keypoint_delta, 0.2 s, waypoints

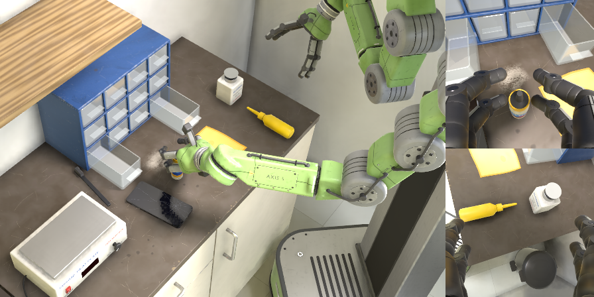R 264 1215 1368, -53 83 -19, -59 -20 78, 126, tips 18 -74 147, 18 74 147, -18 74 147, -18 -74 147. L -33 1312 1082, -46 62 64, 81 0 59, 30, tips 19 23 146, 18 -23 146, -18 -23 146, -18 23 146. Camera 1405, 5 77 64, 100 -7 0

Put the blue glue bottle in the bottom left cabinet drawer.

R500500499 L500500500494501496505500504t500496501i500504501m500500501r500500501
